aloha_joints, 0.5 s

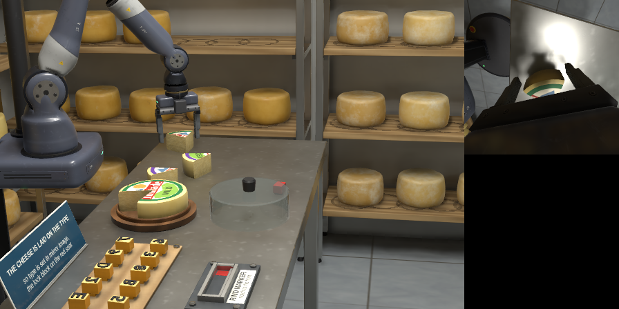R joints -19 31 109 0 39 -93, 395 118 33, 1 1 -100, 93 37 1, 93. Torso joints 509. Base. Camera 707 -1968 655, -7 95 -31, 100 7 -3
[-0.335, 0.535, 1.910, 0.008, 0.689, -1.627, 0.85, 0.509, 0.000, 0.000, 0.000]

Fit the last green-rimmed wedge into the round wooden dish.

[-0.333, 0.535, 1.907, 0.008, 0.693, -1.636, 0.67, 0.509, 0.000, 0.000, 0.000]
